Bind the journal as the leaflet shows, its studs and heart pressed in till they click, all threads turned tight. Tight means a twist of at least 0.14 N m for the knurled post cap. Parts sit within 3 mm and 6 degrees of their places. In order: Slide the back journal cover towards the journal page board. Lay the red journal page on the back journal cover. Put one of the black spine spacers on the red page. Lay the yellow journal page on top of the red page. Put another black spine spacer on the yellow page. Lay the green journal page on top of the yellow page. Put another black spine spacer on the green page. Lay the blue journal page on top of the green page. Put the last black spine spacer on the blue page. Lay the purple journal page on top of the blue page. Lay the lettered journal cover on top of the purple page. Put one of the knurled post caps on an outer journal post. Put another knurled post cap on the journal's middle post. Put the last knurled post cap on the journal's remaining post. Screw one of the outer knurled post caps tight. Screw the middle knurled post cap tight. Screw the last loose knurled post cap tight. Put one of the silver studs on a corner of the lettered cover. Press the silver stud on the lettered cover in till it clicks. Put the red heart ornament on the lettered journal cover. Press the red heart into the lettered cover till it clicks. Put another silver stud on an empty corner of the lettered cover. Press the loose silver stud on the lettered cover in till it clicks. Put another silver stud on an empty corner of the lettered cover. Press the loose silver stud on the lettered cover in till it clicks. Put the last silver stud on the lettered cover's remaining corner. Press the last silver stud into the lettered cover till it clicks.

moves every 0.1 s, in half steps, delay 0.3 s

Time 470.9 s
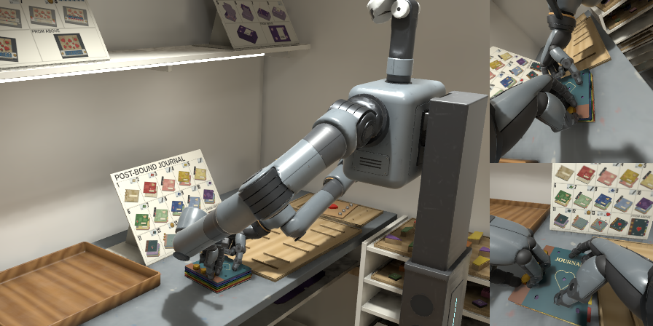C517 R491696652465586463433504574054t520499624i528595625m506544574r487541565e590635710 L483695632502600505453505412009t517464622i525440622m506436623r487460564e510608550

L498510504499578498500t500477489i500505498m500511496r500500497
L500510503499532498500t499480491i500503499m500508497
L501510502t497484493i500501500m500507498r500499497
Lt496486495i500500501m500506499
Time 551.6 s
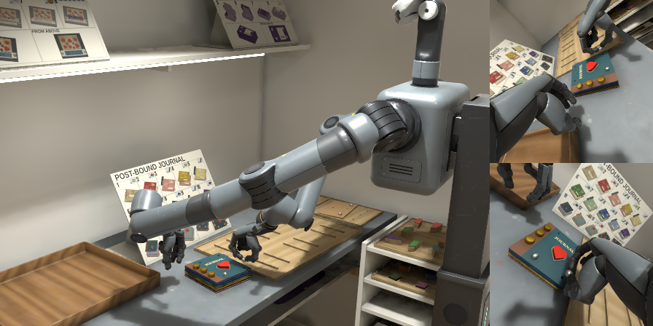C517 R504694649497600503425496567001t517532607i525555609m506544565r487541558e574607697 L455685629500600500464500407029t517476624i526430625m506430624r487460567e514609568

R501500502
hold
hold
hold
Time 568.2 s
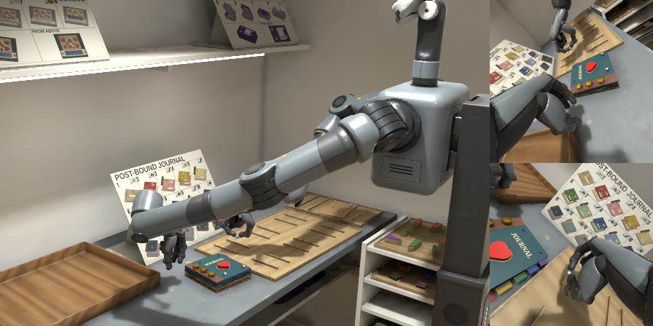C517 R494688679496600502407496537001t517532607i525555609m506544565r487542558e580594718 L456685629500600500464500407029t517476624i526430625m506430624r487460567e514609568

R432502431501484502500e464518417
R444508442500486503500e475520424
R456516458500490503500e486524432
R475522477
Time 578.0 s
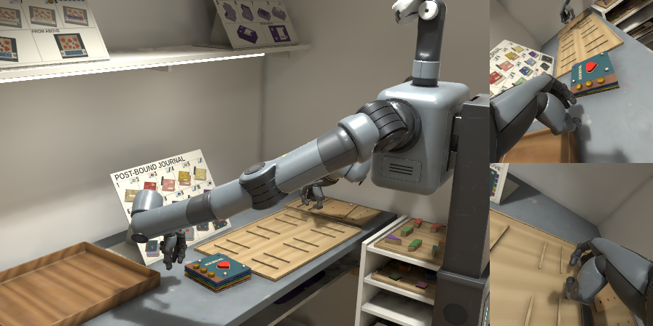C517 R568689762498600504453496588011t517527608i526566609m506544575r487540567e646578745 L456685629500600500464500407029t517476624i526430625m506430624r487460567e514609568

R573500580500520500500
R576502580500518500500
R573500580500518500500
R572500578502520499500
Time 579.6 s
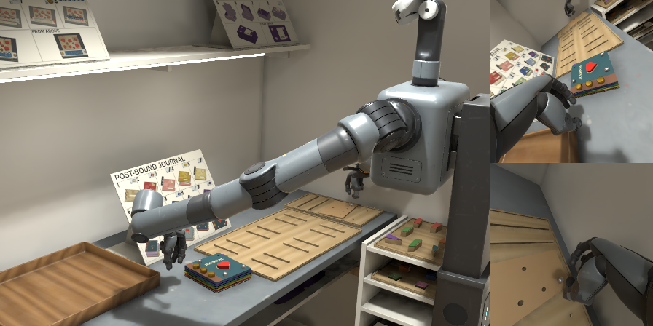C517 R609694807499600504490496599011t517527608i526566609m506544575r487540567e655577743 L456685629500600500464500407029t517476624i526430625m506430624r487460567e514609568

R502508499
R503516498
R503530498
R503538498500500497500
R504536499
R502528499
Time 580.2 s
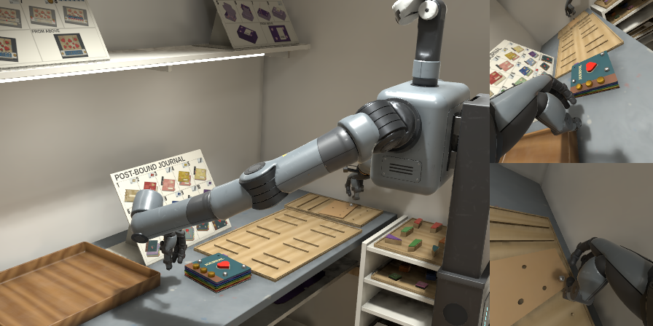C517 R610697807499600504490496599011t517527608i526566609m506544575r487540567e654579744 L456685629500600500464500407029t517476624i526430625m506430624r487460567e514609568

R502520499
R500512500
R500508500
R500508500
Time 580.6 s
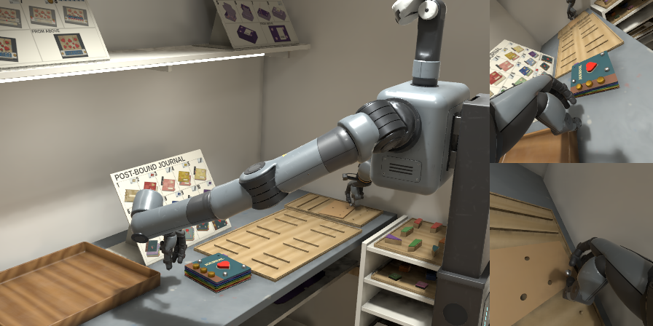C517 R611704807500600504490496599011t517527607i526566609m506544575r487540567e652585744 L456685629500600500464500407029t517476624i526430625m506430624r487460567e514609568

hold
Rt500502501i500497500
Rt500504501i499495500
Ri499495500
Ri499495500
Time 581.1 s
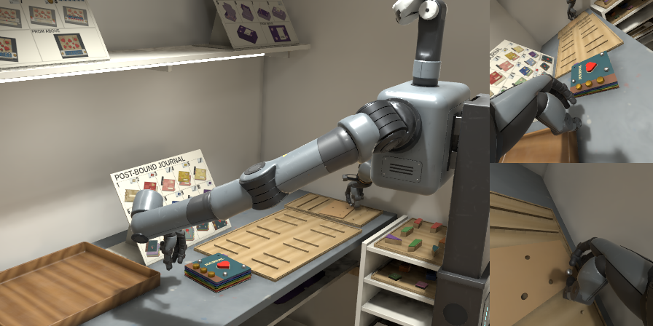C517 R611704807500600504490496599010t517528607i526565609m506544575r487540567e652585744 L456685629500600500464500407029t517476624i526430625m506430624r487460567e514609568

Ri499495500
Ri499495500
Rt500502501i499495500
Rt500498500i500499499
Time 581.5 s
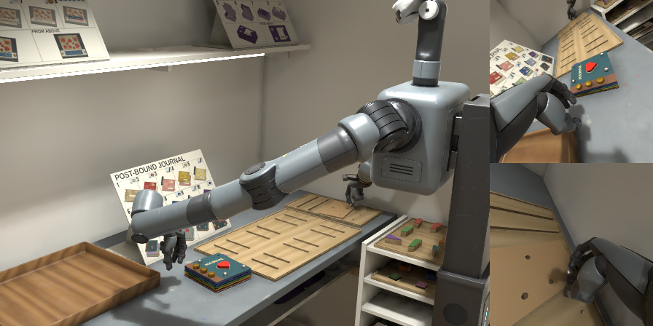C517 R610704807500600504490496599004t517531607i525559609m506544575r487540567e652585744 L456685629500600500464500407029t517476624i526430625m506430624r487460567e514609568

Rt501501499i500498498m500500499r500500499
Rt501502499i500497498m500500497r500500497
hold
Rt501503500m500500497r500500497
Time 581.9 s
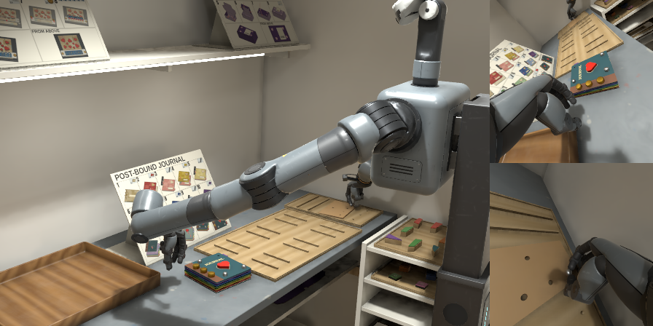C517 R610704807500600504490496599002t517531606i525556608m506544575r487540567e652585744 L456685629500600500464500407029t517476624i526430625m506430624r487460567e514609568

Ri500497499m500500497r500500497
Rm500500497r500500497
Rm500500497r500500497
hold
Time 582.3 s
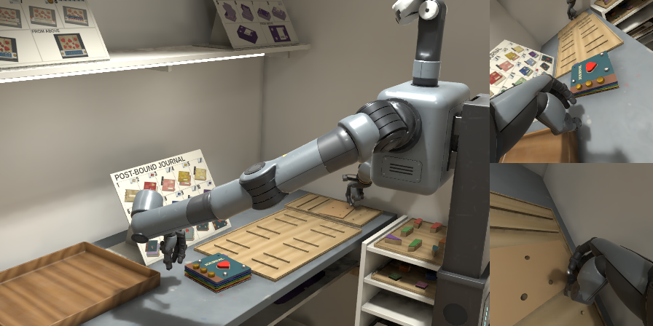C517 R610704807500600504490496599002t517531606i525555608m506544571r487540563e652585744 L456685629500600500464500407029t517476624i526430625m506430624r487460567e514609568

Rt501504500m500500497r500501498
hold
hold
R500504500
R500502500 L500500500
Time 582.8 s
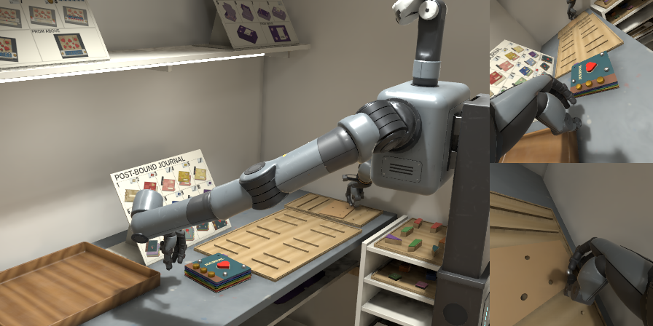C517 R610704807500600504490496599001t517531606i525555608m506544567r487541559e652585744 L456685629500600500464500407029t517476624i526430625m506430624r487460567e514609568

R500492500 L500498500
R500480497 L497498500
R499462498t500503499m500501499r500501499 L499498498
R496448495501498502500t500502499i500497499m500501500r500501500 L499498498
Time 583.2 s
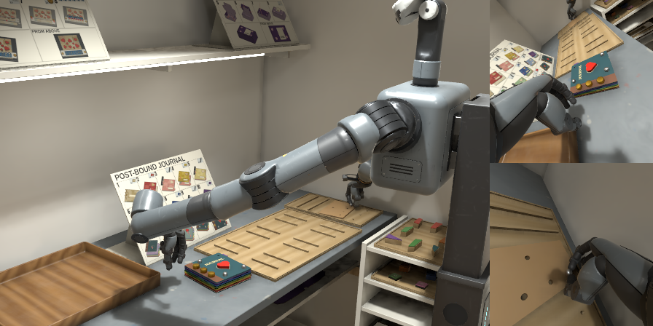C517 R611704807500600504490496599001t517532607i525555609m506544566r487541559e652584744 L456685629500600500464500407029t517476624i526430625m506430624r487460567e514609568

R485446484500496500500m500500501r500500501
R471452469500492500500m500499502r500499502e509456496
R457468453500486500500m500499502
R443482438500484500500
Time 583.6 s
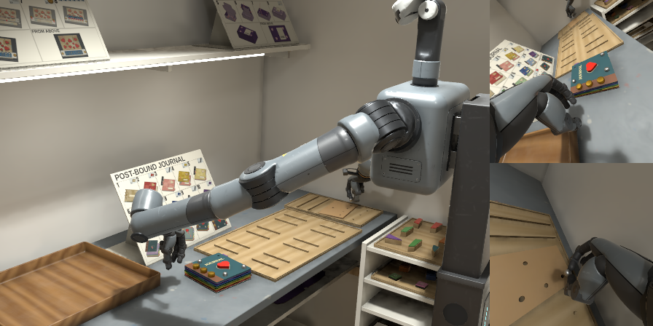C517 R610697806500600505489495599001t517532607i525555609m506545566r487542558e655579743 L456685629500600500464500407029t517476624i526430625m506430624r487460567e514608568

R433494428500482500500t501504499i500497499
R428498422500478500500t501503499i500498499
R430500420497478500500r500500501
R427500420498478501500e476506505
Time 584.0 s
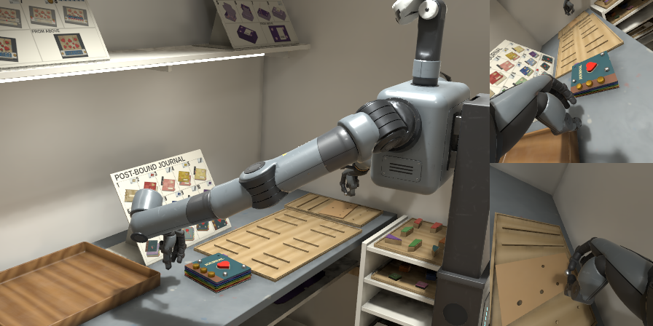C517 R599689795499600505479495598001t517532607i525555609m506544568r487541560e656573743 L456685629500600500464500407029t517476624i526430625m506430624r487460567e514608568

R427500420500480500500m500500501e470508507
R427500420500480500500e469516509
R428500422500478500500e468518507
R428500422500478500500e462520506
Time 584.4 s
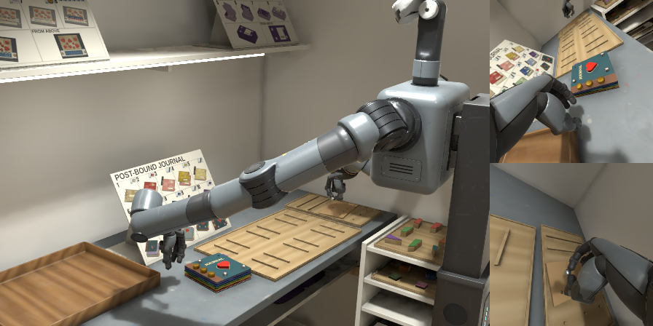C517 R584689778499600504463495593001t517532608i525555609m506544568r487541561e651574744 L456685629500600500464500407029t517476624i526430625m506430624r487460567e514608568

R428500419500478500500e456524505
R428502419498480501500e451522505
R428500422498480501500
R428500422500478500500
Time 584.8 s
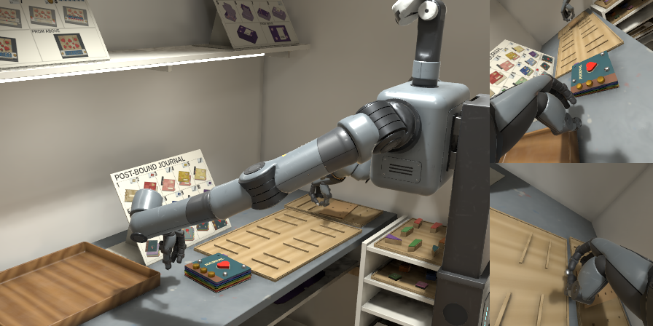C517 R568689760498600504449496586001t517532608i525555609m506544569r487541561e643579746 L456685629500600500464500407029t517476624i526430625m506430624r487460567e514608568

R427500420500478500500
R428500419500478500500e441524495
R428498422500480500500e436520491
R427500420500480500500e433520488
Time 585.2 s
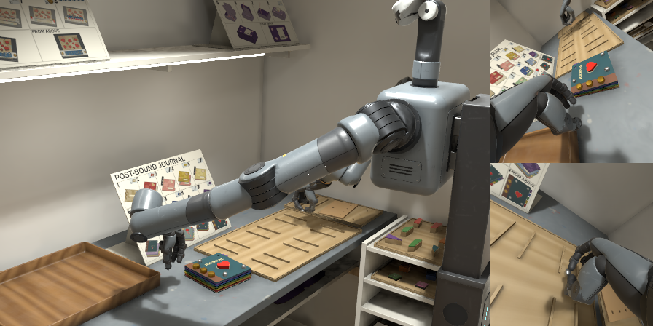C517 R552689743498600504436496577001t517532608i525555609m506544569r487541561e632584746 L456685629500600500464500407029t517476624i526430625m506430624r487460567e514609568

R428502422500478500500e435522484
R428500422500478500500e434522480
R428498422498480501500e433522475
R428498419498478501500e434518472
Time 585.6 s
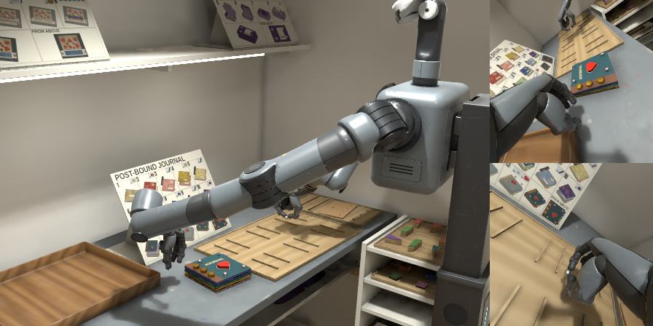C517 R536690725498600503425496566001t517532608i525555609m506544569r487541561e618589743 L456685629500600500464500407029t517476624i526430625m506430624r487460567e514608568

R430500420500478500500e433516468
R428500422501478502500e434516462
R428500422500480500500t501504498e436516458
R427500420500480500500i500497499m500500499r500500499e434512452
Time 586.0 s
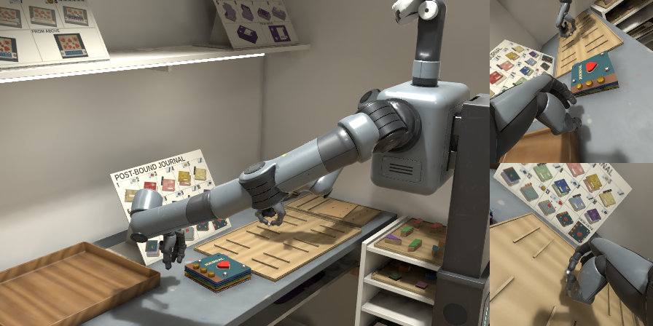C517 R522690710497600502416497555001t517532608i525555609m506544569r487541561e607592739 L456685629500600500464500407029t517476624i526430625m506430624r487460567e514608568

R428500419498478501500t501505498e436512448
R428498422500478503500i500496499m500501498r500501498e442512446
R430500425501480502500m500501498r500501498e445512441
R434502427500480500500m500501498e451512439
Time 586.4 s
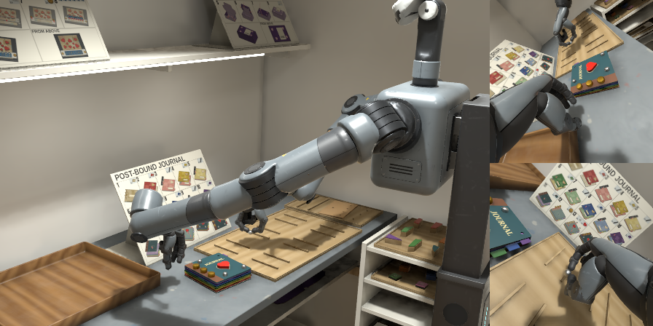C517 R504690691497600502408497539001t517532607i525555609m506544568r487541561e589596727 L456685629500600500464500407029t517476624i526430625m506430624r487460567e514608568

R444508437498484501500i500496498e462514443
R457514453498488501500
R474518472501492502500
R488520487501496502500
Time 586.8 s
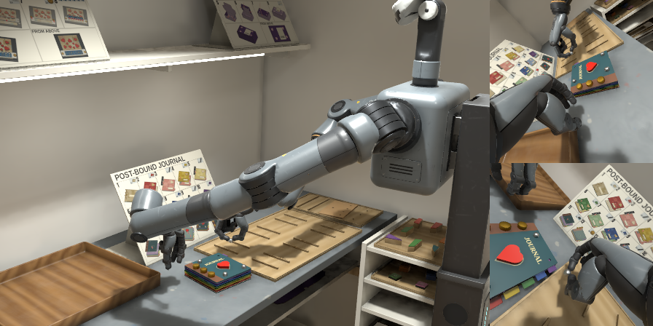C517 R491690676497600502403497526001t516532607i525555610m506545566r487542559e580598717 L456685629500600500464500407029t517476624i526430625m506430624r487460567e514608568

R496518495
R500512500t502503499i500497499
R501506502m500499501r500499501
Rm500499502r500499502
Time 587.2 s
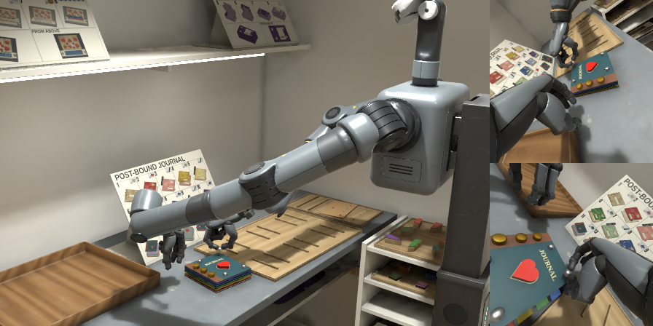C517 R484694669497600501402496520001t516532607i525555610m506545566r487542559e576602707 L456685629500600500464500407029t517476624i526430625m506430624r487460567e514608568

hold
hold
hold
R500500503
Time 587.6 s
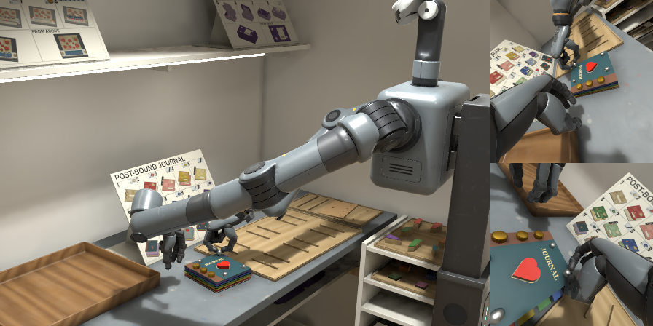C517 R484695669496600501402496520001t517532608i525555610m506544567r487541559e576603707 L456685629500600500464500407029t517476624i526430625m506430624r487460567e514608568

R499502506
R498504507
R497506510
R498506507
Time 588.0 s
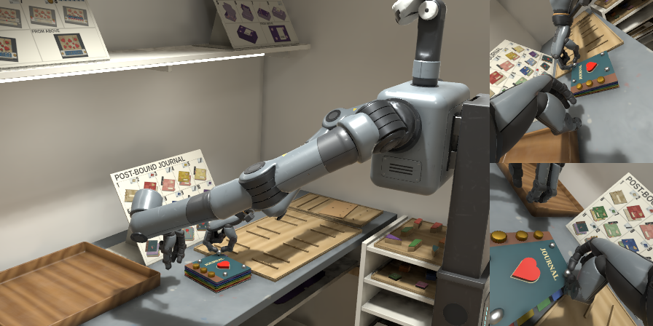C517 R484696669496600501402496520001t517532608i525555610m506544568r487541560e576603707 L456685629500600500464500407029t517476624i526430625m506430624r487460567e514608568

R498506504
R500508500
R502508499
R502506499
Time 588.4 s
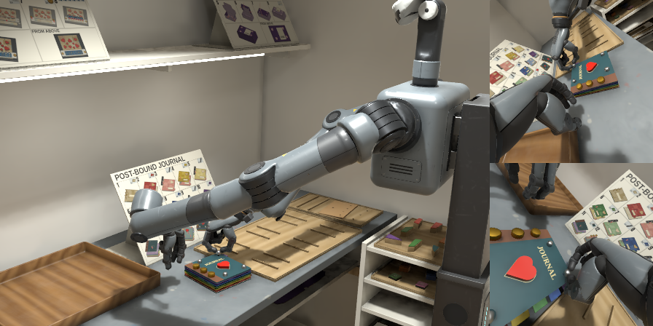C517 R484697671496600501402496520001t517532608i525555610m506544568r487541560e576604707 L456685629500600500464500407029t517476624i526430625m506430624r487460567e514608568

Ri500496498m500500501r500500501
R502504499
hold
Rt501503499
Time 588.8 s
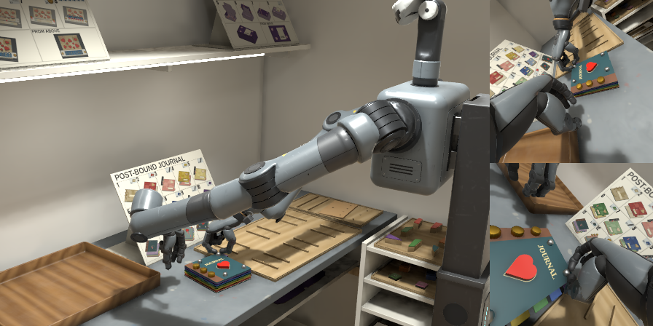C517 R484698671496600501402496520000t517533607i525554610m506544568r487541561e577604706 L456685629500600500464500407029t517476624i526430625m506430624r487460567e514608568

Rt501503499i500496498m500500499r500500499
hold
Rt500501500i500500499m500500501r500500501
Rt500498500i500506499m500500504r500499504
Rt500495501i501510500m500500506r500499505
Rt500494501i501510500m500500505r500499505
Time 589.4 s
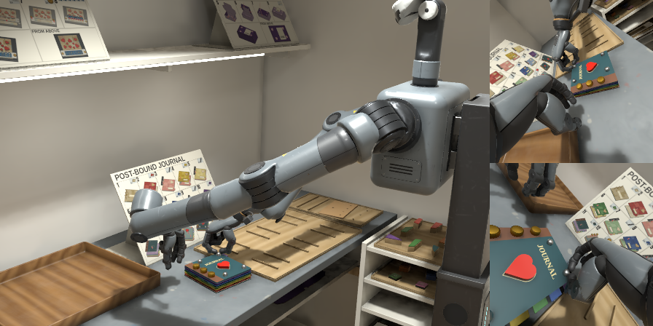C517 R484698671496600501402496520000t517534607i524553609m506544568r487541561e577604706 L456685629500600500464500407029t517476624i526430625m506430624r487460567e514608568

hold
Rt500499500i500502500r500500501
Rm500500501
hold
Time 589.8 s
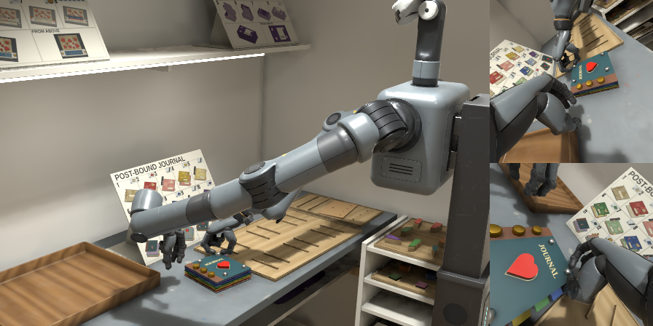C517 R484698671496600501402496520007t517529608i525563609m506544574r487540566e577605706 L456685629500600500464500407029t517476624i526430625m506430624r487460567e514608568

R500496500
R500492500
R500486500
R500482500t500502500i500498500
R500484500t500504500i499495500
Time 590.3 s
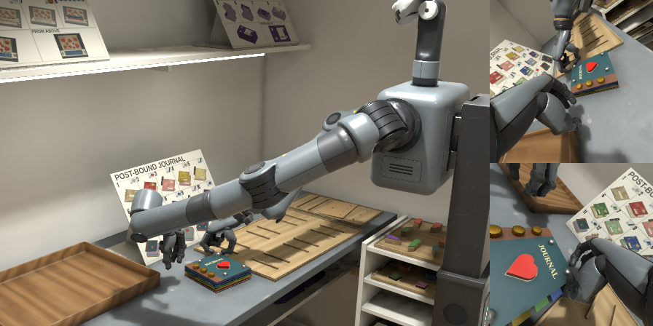C517 R484698671496600501402496520008t517529608i525564609m506544575r487540567e577604706 L456685629500600500464500407029t517476624i526430625m506430624r487460567e514608568

R500490497t500504500
R502494496t500503500i499495500
R502498493t500502500i499495500
Rt500502500i499495500
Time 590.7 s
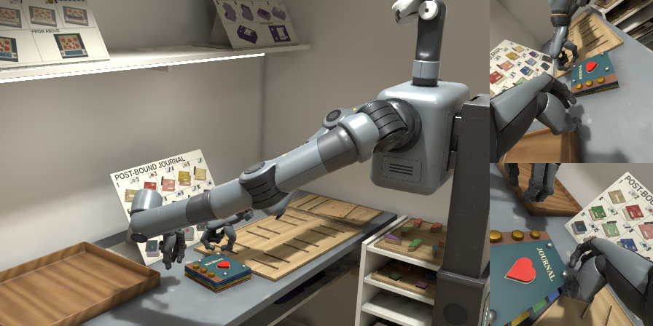C517 R484695670496600501402496520003t517532608i525560609m506544575r487540567e576602708 L456685629500600500464500407029t517476624i526430625m506430624r487460567e514608568

R502500496t500503500i499495500e496494498
Rt500504500i499495500
R500500497t500504500
R502504499t500504500
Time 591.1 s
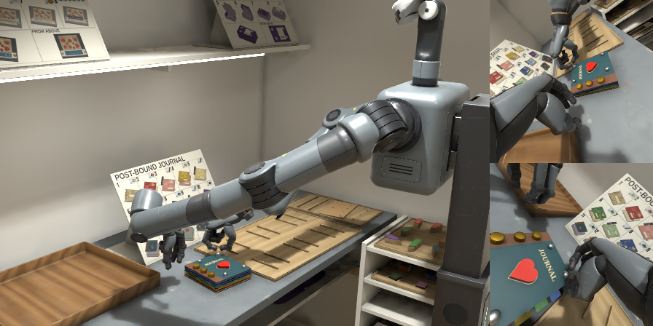C517 R484694669496600501402496520000t517535608i525554609m506544575r487540567e576602708 L456685629500600500464500407029t517476624i526430625m506430624r487460567e514608568

R500506500t500504500
R501510502t500500499
R501512502t501503498i500496498m500500499r500500499
R500514500t501502498i500497498m500500497r500500497
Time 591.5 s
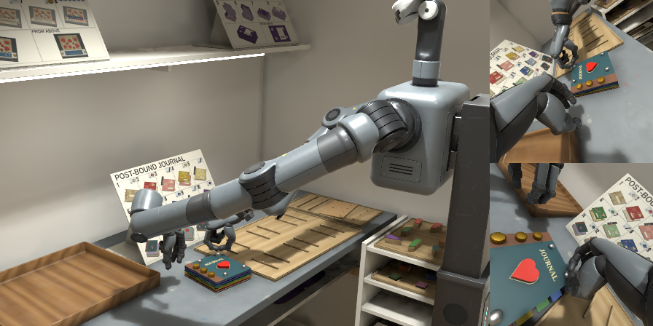C517 R484695669496600501402496520000t517539608i524551609m506544575r487540567e576602707 L456685629500600500464500407029t517476624i526430625m506430624r487460567e514608568

R500518500t501506498i499494497
R502522499t502510496i499491494m500500497r500500497
R503526500t502511496i499490494m500500497r500500497
R502528499m500500497r500500497
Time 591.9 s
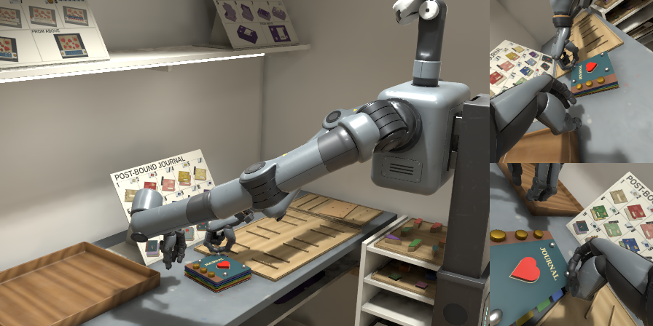C517 R484696669496600501402495520000t517539606i524550608m506544573r487540564e576604706 L456684629500600500464500407029t517476624i526430625m506430624r487460567e514608568

R502532499m500500497r500500497
R502530499m500500497r500500497
R503526500
R503516500t502506498i500496497m500500501r500500501
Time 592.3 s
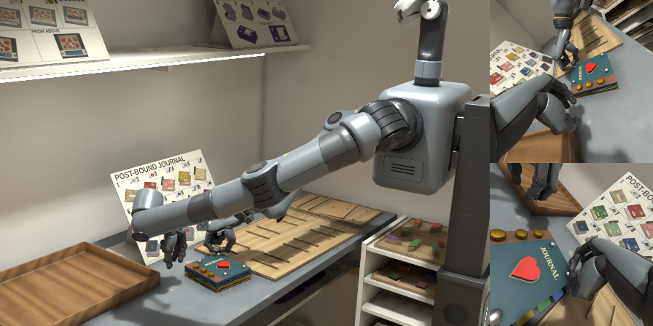C517 R484697669495600501402495520000t517539606i524550608m506544569r487540561e576604706 L456684629500600500464500407029t517476624i526430625m506430624r487460567e514608568

R503502500t501496501i501507500m500500505r500500505
R502484499t500489502i501515501m500500506r500499506e494480509
R500468500t500486504i501515502m500500506r500500506
R501466502t500491502
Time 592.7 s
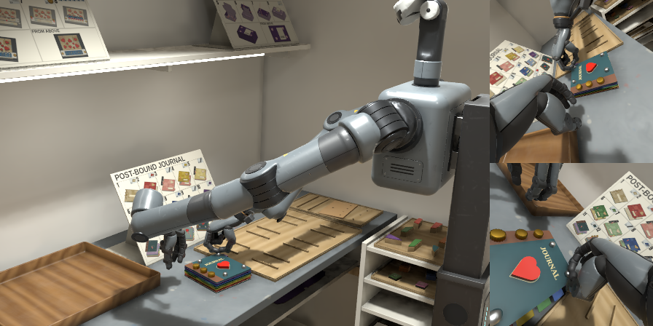C517 R484697669496600501402496520000t517539605i524551607m506544569r487540561e577604707 L456685629500600500464500407029t517476624i526430625m506430624r487460567e514609568

R502478499t500496500
R500490500
hold
hold
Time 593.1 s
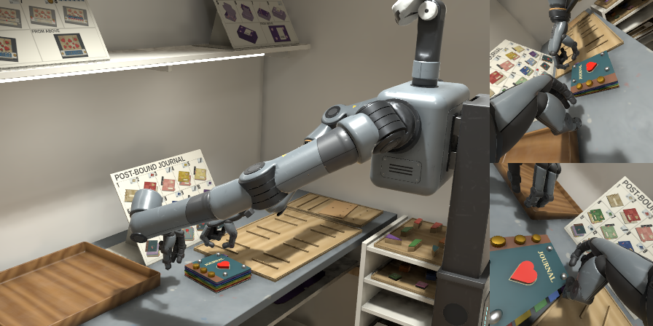C517 R484691669496600501402496520011t517527608i526566609m506544575r487540567e576599709 L456685629500600500464500407029t517476624i526430625m506430624r487460567e514609568

hold
R503494500 L502496499
R504488502t500497500i500503500 L502492499t500503500i500497500m500497500
R510478510t500492501i501508500 L499488498t500509500i501492500m500492500
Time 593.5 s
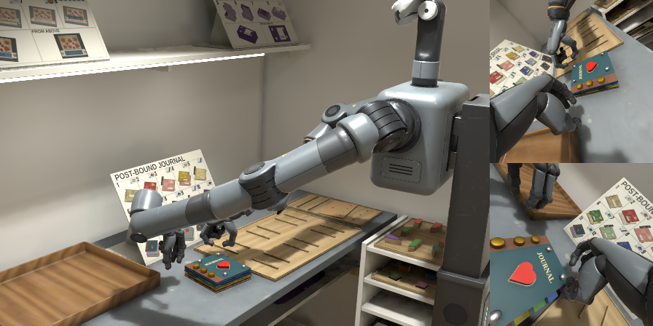C517 R484691669496600501402496520011t517527607i526566609m506544575r487540567e576599709 L455685629500600500464500407029t517476624i526430625m506430624r487460567e514609568

R516470518t500488502i501513502 L498484497t500513500i501488500m500488500
R523460527t500488505i501513505 L496476495
R529456531t500491504 L496472495t500506500
R530458530e521460541 L496474495
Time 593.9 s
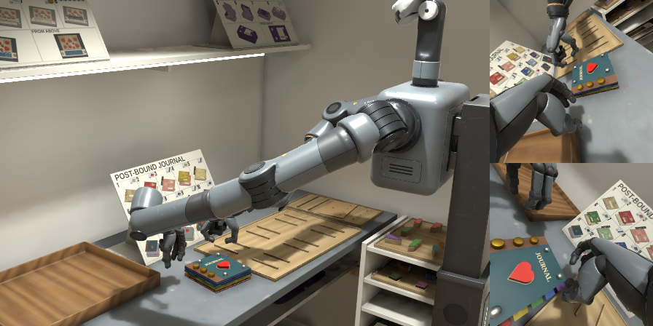C517 R486687671496600501402496520022t517520608i526573610m506544575r487540567e577596713 L455683629500600500464500407044t516483624i526423625m506423625r487460567e514607566

R527468525 L496480495i500499500
R517478520 L497486500
R511488512 L497492500
R504494505 L499496498
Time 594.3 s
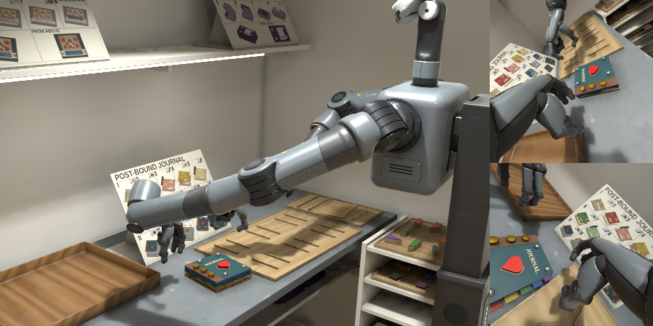C517 R492678677496600501402496520035t517511612i527582614m506544575r487540567e582589722 L455677628500600500464500407055t516489624i527418625m506418624r487460567e513605564

hold
hold
hold
hold
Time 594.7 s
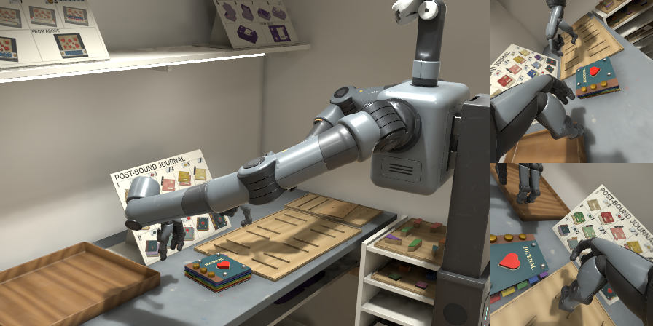C517 R493676679496600501402496520035t517511612i527582614m506544575r487540567e583587724 L454676627500600500464500407055t516489624i527418625m506418624r487460567e513605564

hold
hold
hold
hold
